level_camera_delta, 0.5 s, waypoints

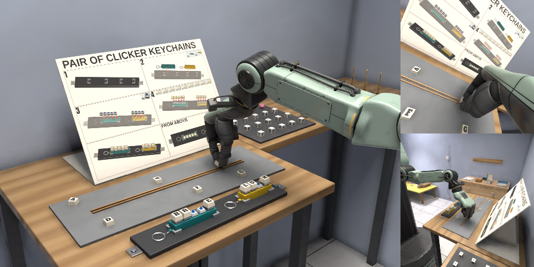R 45 448 951, 0 100 -2, -42 2 91, 2, tips 19 41 149, 21 70 150, 8 53 80, -14 50 72. Base. Camera 486, 0 38 93, 100 0 0

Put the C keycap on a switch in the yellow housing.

R508501444498562499498t500505499i501494499m500499501r500500500 B500500500
